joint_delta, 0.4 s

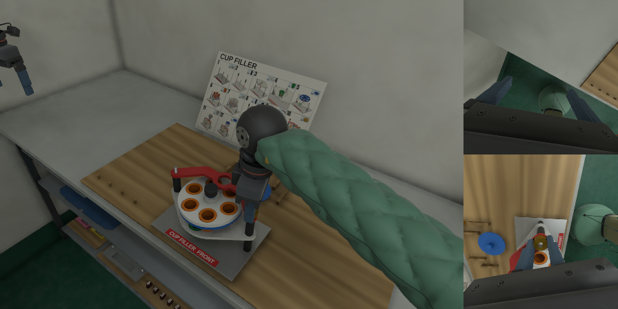R joints 117 73 -109 127 -79 91 143, 585 -369 159, 0 0 -100, -100 -1 0, 25. L joints 114 64 -101 107 103 -97 43, 714 404 238, 0 0 -100, 0 -100 0, 110. Torso joints 525. Base. Camera 167 -450 647, 75 24 -62, 33 -94 4

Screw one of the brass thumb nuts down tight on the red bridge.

R503499496500501499596490 B500500500
